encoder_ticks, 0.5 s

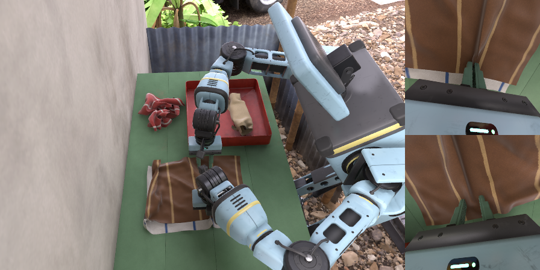R joints 131 15 -99 89 -82 77 -17, 531 -4 16, 1 10 -100, 100 -1 1, 30. L joints 126 45 -92 104 95 -82 -32, 525 186 16, 0 -14 -99, -100 0 0, 3. Torso joints 287. Base. Camera 583 736 974, -4 -68 -73, -100 6 0
3542,2215,923,3056,1115,2929,1856,30,3481,2555,1002,3226,3131,1117,1689,3,287,0,0,2048

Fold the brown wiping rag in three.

3547,2200,920,3039,1118,2943,1855,62,3479,2554,1000,3225,3130,1118,1688,0,287,0,0,2048
